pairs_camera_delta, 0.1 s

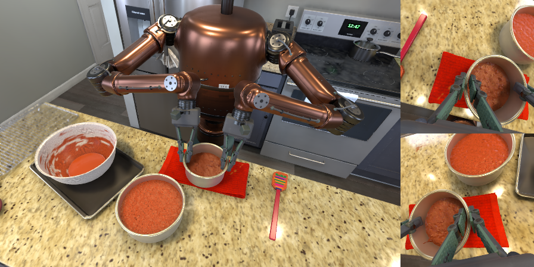R -56 85 818, -4 97 24, -99 -7 10, 12. L 97 113 801, -21 92 34, -95 -27 13, 12. Camera 712, 4 -72 -70

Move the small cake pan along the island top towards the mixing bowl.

R: position x=-3 y=-9 z=-7 rotation rx=+0.0 ry=+0.0 rz=+0.8 grip=-12 | L: position x=+3 y=-8 z=-8 rotation rx=-0.2 ry=+0.0 rz=-0.7 grip=-12
